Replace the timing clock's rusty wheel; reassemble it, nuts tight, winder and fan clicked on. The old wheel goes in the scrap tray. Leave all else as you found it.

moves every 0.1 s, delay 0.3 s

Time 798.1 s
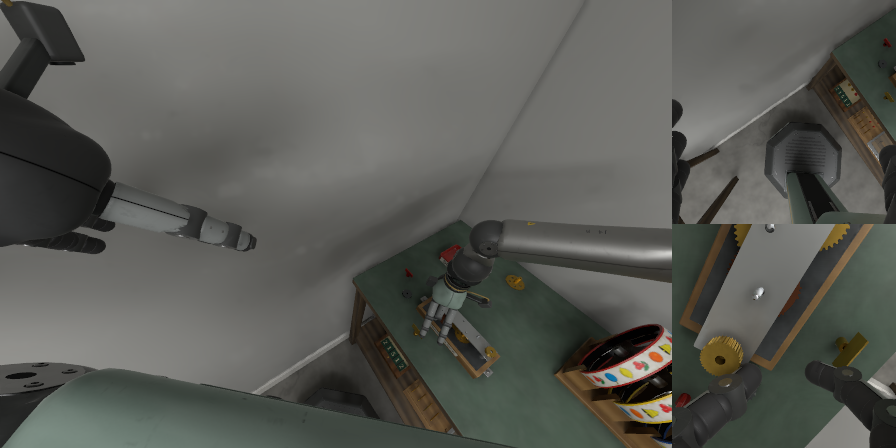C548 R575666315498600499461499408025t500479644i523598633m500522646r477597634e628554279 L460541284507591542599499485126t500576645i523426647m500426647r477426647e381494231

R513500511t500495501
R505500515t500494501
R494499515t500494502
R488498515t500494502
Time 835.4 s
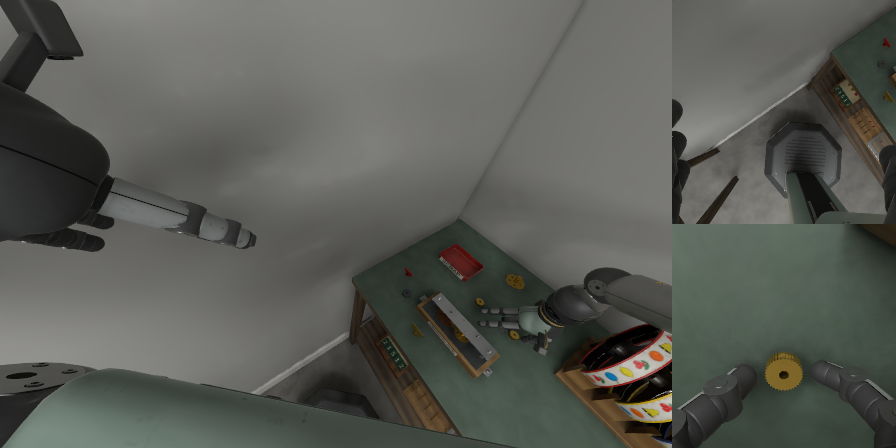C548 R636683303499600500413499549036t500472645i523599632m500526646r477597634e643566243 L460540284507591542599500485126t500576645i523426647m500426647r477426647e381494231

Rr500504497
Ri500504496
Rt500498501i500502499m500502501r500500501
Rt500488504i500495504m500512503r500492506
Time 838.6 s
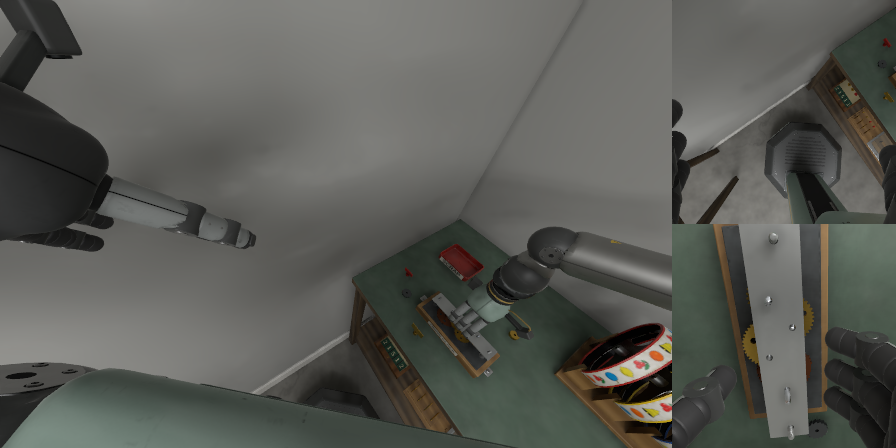C548 R592660305494600497414494450058t500459645i523535647m500534647r477534647e640560257 L460540284507591542599500485126t500576645i523426647m500426647r477426647e381494231

Rt500501500i500500501m500501500r500501500
Rt500501500i500501500m500501500
Ri500501500m500501500r500501500
hold
hold
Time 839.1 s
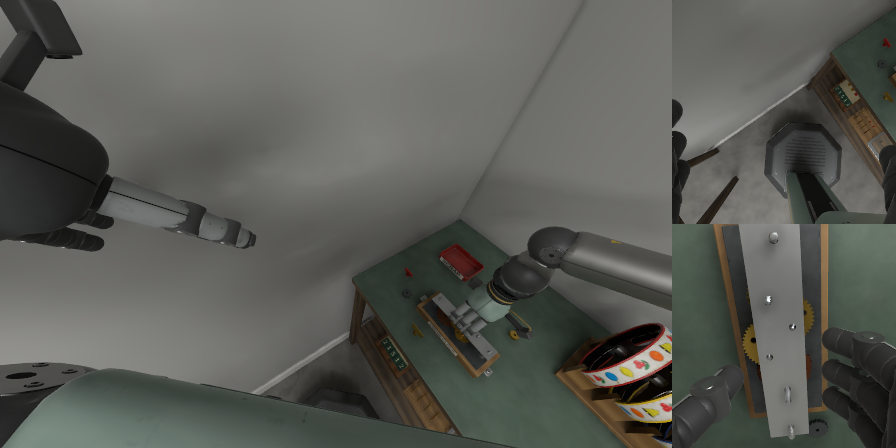C548 R592660306494600497414494450053t500463645i523535647m500534647r477534647e640560257 L460540284507591542599499485126t500576645i523426647m500426647r477426647e381494231

R499507499
R499514499500499499500
R500516499
R499515499t500502500i500498500m500498500r500498500
R500512499t500505500i500495500m500495500r500495500
R500508499t500509500i500491500m500492500r500491500
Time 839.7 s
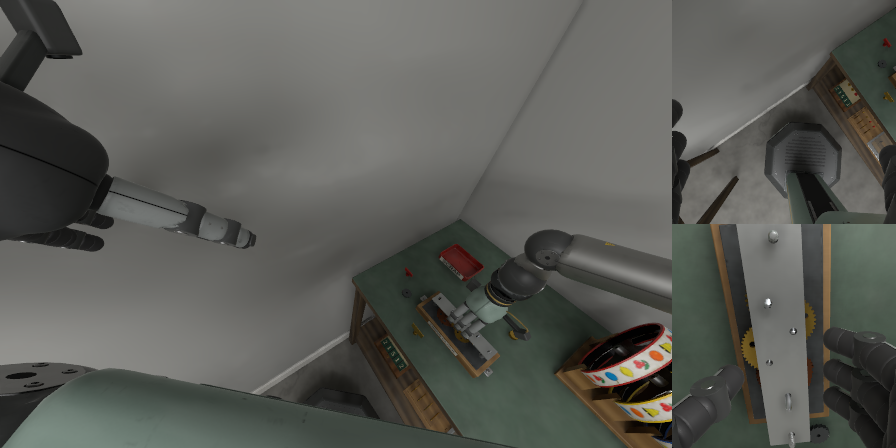C548 R591664306495600497414494449053t500463645i523534647m500534647r477534647e639562258 L460540284507591542599499485126t500576645i523426647m500426647r477426647e381494231

R499504499t500511500i500489500m500489500r500489500
Ri500493500m500493500r500493500
Rt500503499i500499499m500499499r500499499
Rt500505498i500499499m500499499r500499499
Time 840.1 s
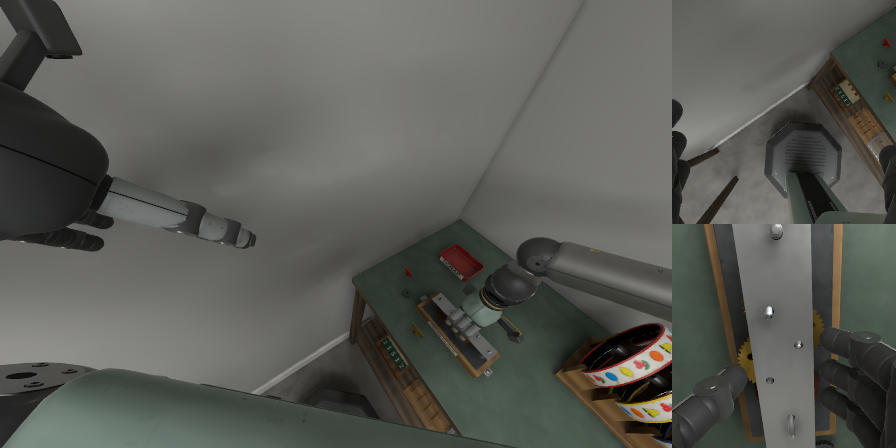C548 R592669306495600497414494449043t500468645i523529647m500529647r477529647e639564259 L460540284507591542599500485126t500576645i523426647m500426647r477426647e381494231

Rt500506498i500498499
Rt500508498i500495499m500496499r500496499
hold
R499497499
R499496499
R500495499
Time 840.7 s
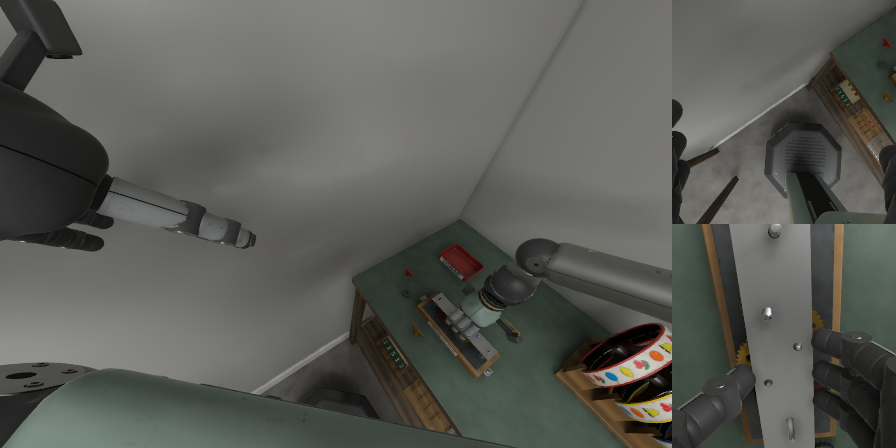C548 R591669306495600497414494449036t500472645i523526646m500526646r477526646e639564259 L460540284507591542599499485126t500576645i523426647m500426647r477426647e381494231

R500495499
R499494499
R499494499
R499493500
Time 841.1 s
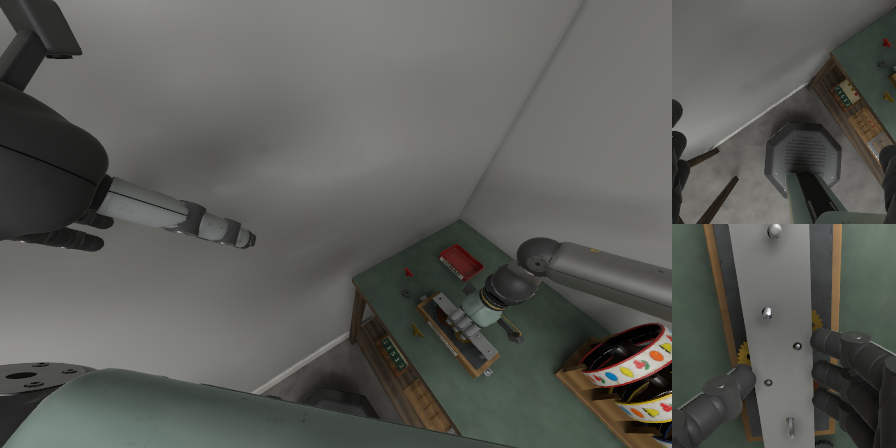C548 R592668305495600497414494449036t500472645i523526646m500526646r477526646e639564259 L460540284507591542599499485126t500576645i523426647m500426647r477426647e381494231

R499493500
R500494499
R500495499
R499494499
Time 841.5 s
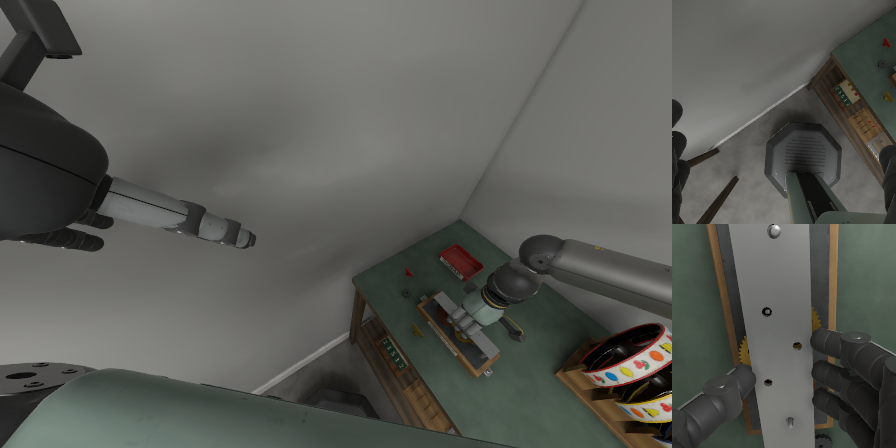C548 R591666306495600497414494449036t500472645i523526646m500526646r477526646e639563258 L460540284507591542599500485126t500576645i523426647m500426647r477426647e381494231

R499494499
R499493499
R499493499
hold
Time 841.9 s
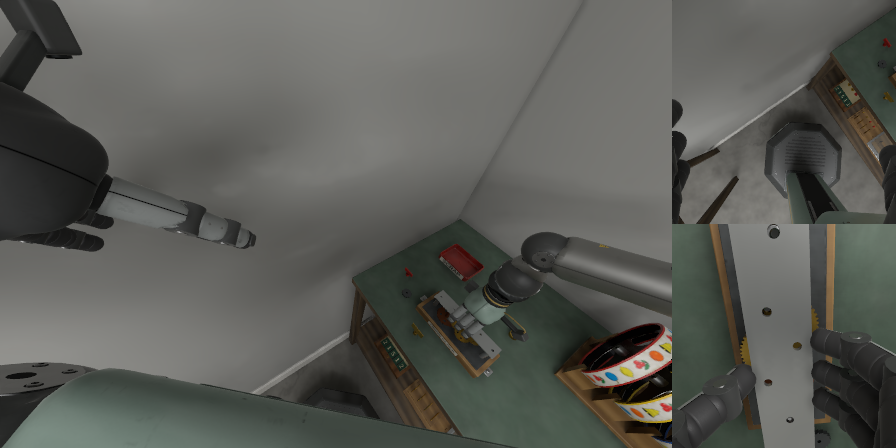C548 R591664305495600497414494449036t500472645i523526646m500526646r477526646e640562258 L460540284507591542599500485126t500576645i523426647m500426647r477426647e381494231

R500498499
hold
hold
R500493499
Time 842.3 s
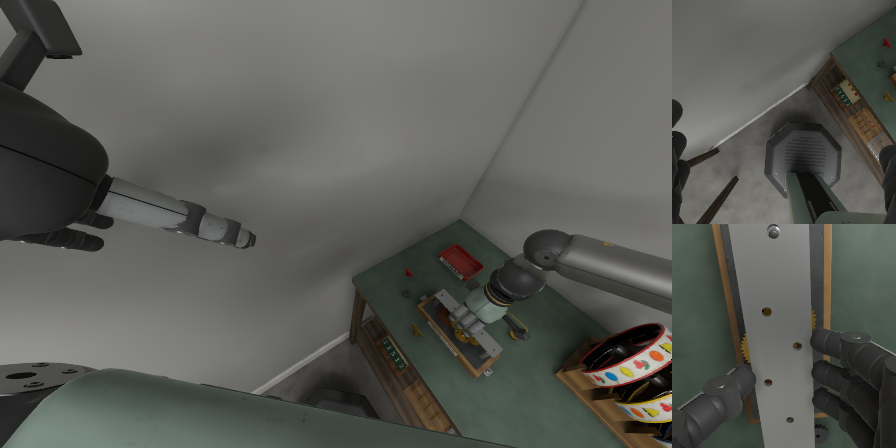C548 R591662306495600497414494449036t500472645i523526646m500526646r477526646e640562257 L460540284507591542599499485126t500576645i523426647m500426647r477426647e381494231

R502488500
R509490502e502491497
R518496504e503493494
R528503507
R535509508
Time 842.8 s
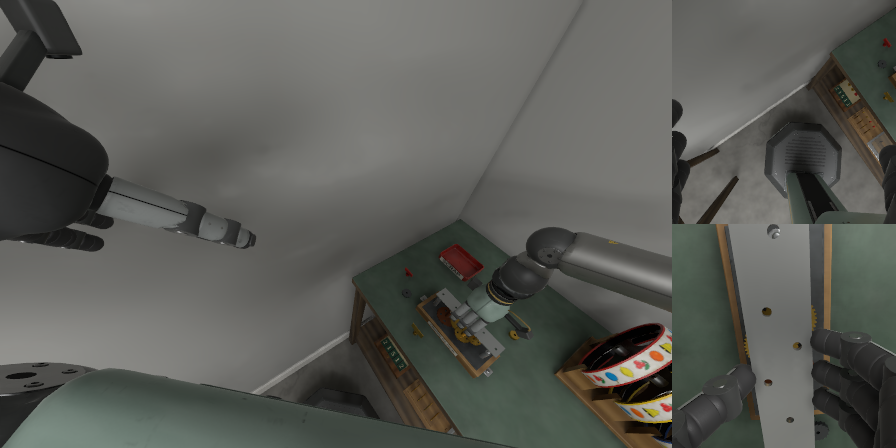C548 R592660306495600497414494449036t500472645i523526646m500526646r477526646e640560256 L460540284507591542599499485126t500576645i523426647m500426647r477426647e381494231

R542514510
R545518511
R542521510
R537522508501501499500
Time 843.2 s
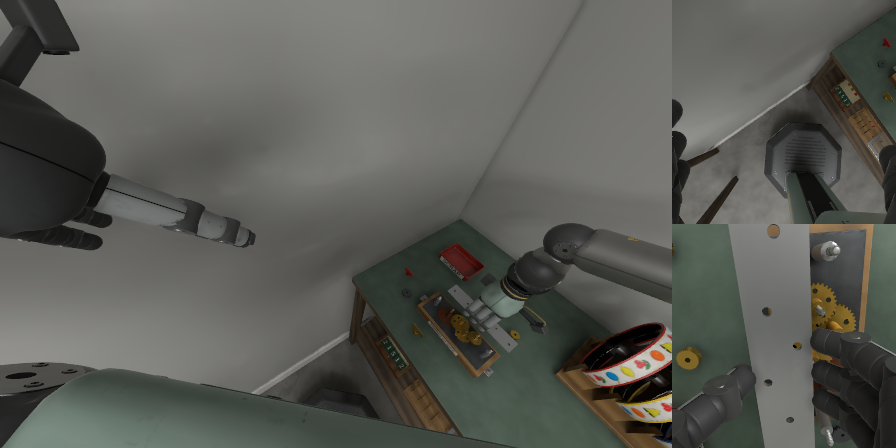C548 R606662309495600497414494449036t500472645i523526646m500526646r477526646e642560253 L460540284507591542599499485126t500576645i523426647m500426647r477426647e381493231

R530521507
R521519505
R512517502
R505513501
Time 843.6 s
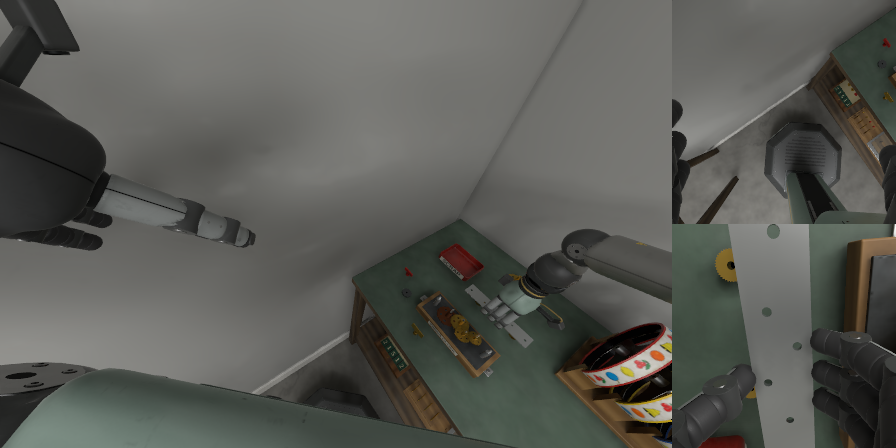C548 R623672314495600498414495450036t500472645i523526646m500526646r477526646e641563254 L460540284507591542599500485126t500576645i523426647m500426647r477426647e381493230

R501507500500500499500
hold
R499498499
hold
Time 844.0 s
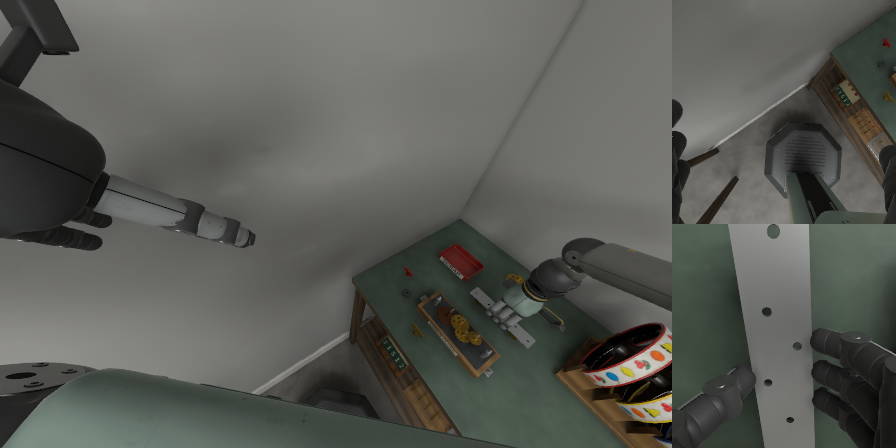C548 R628679315495600498414495450036t500472645i523526646m500526646r477526646e640566256 L460540284507591542599500485126t500576645i523426647m500426647r477426647e381493230

hold
hold
R499502499
R499507499t500505499i500497500m500497500r500497500
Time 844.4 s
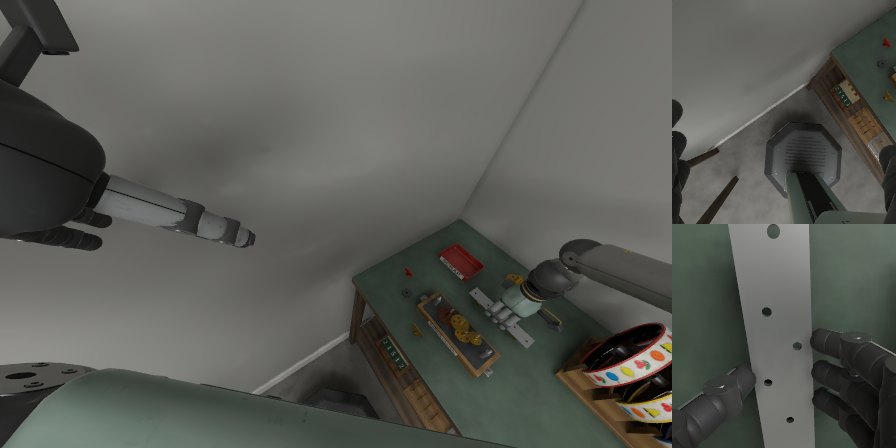C548 R628679316496600498414495450036t500472645i523526646m500526646r477526646e640566256 L460540284507591542599500485126t500576645i523426647m500426647r477426647e381494230

R499508499t500502500i500499500m500499500r500499500
R499505499t500499500i500501500m500501500r500501500
hold
Rt500499500i500501500m500501500r500501500
Rt500499500i500501500m500501500r500501500
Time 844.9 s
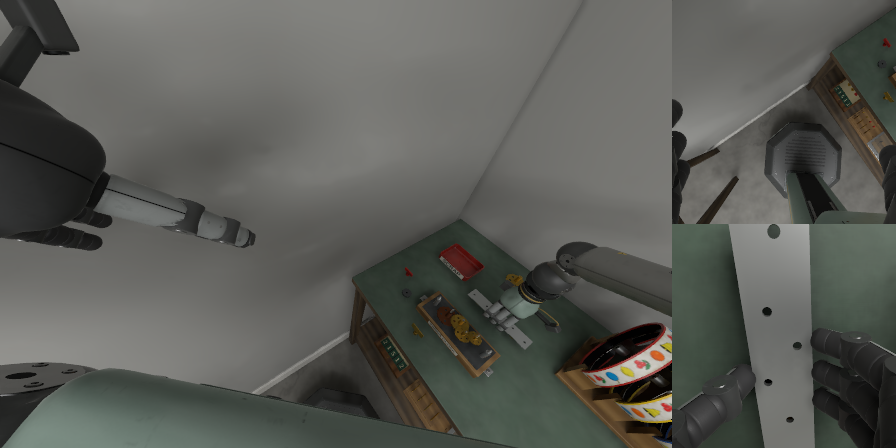C548 R628682315496600498414495450037t500471645i523526647m500526646r477526646e639567257 L460540284507591542599500485126t500576645i523426647m500426647r477426647e381493230

Rt500497500i500503500m500503500r500503500
Rt500493500i500507500m500507500r500507500
Rt500494500
hold
hold
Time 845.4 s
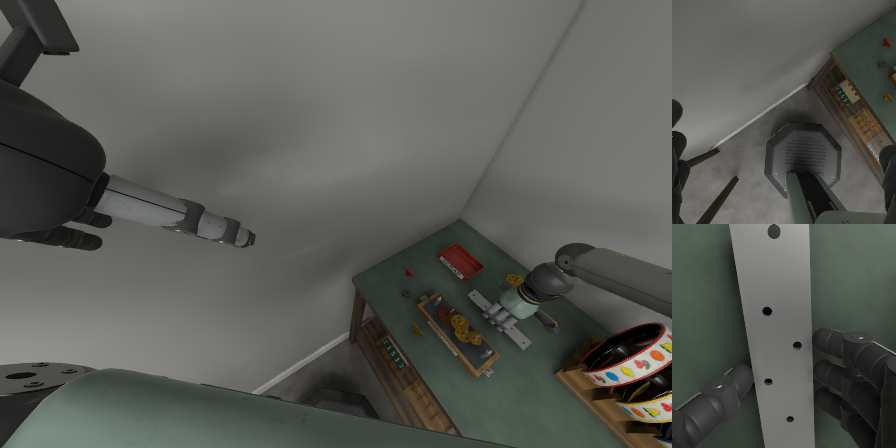C548 R628683315496600498414495450042t500469645i523529647m500529646r477529646e639567257 L460540284507591542599500485126t500576645i523426647m500426647r477426647e381493230

R499496499
R499490499e501493500
R499486500
R499485499
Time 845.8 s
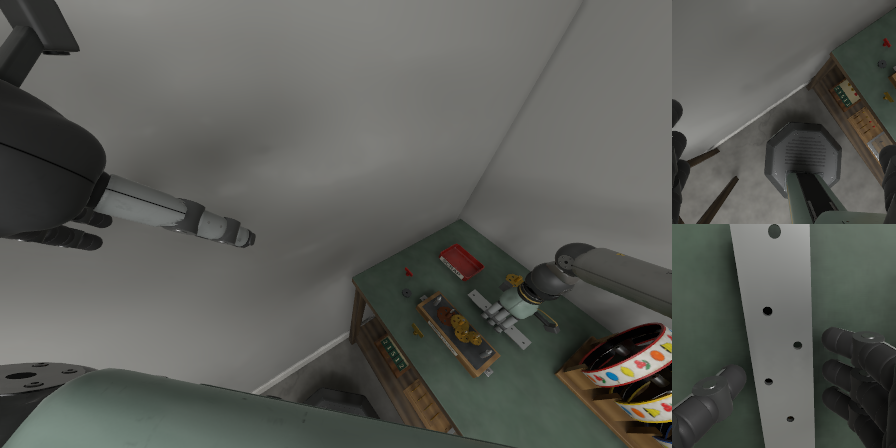C548 R628682315496600498414495450052t500464645i523534647m500534646r477534646e639567257 L460540284507591542599500485126t500576645i523426647m500426647r477426647e381493230

R499489499
hold
R499498499
hold
